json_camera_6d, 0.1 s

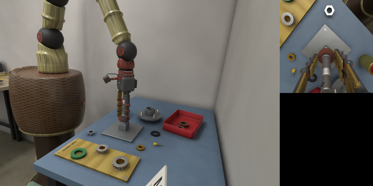R -70 99 704, -6 96 28, -40 -28 87, 49. Base. Camera 378, 6 -96 -28
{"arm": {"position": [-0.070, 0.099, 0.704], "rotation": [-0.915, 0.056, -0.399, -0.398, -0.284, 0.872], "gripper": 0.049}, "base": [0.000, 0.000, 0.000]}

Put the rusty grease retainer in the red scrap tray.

{"arm": {"position": [-0.069, 0.091, 0.702], "rotation": [-0.915, 0.059, -0.399, -0.398, -0.281, 0.873], "gripper": 0.040}, "base": [0.000, 0.000, 0.000]}
